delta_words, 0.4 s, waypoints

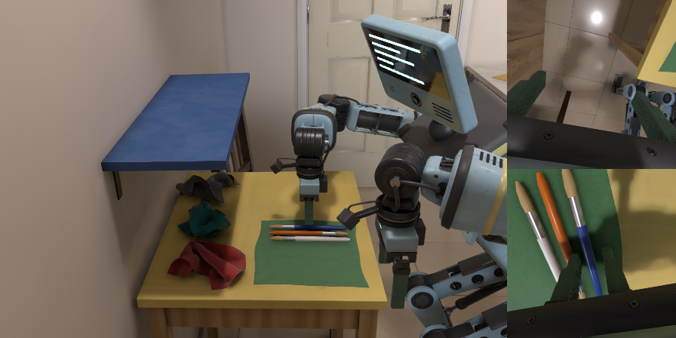R 113 677 1100, -1 100 -1, 10 1 100, 28. L 214 556 690, 0 100 0, 6 0 100, 110. Base. Camera 715, -2 44 90, 100 5 0

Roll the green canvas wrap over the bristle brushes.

R down 6 away 29 tipaway 0 open 8 L right 0 B500500500
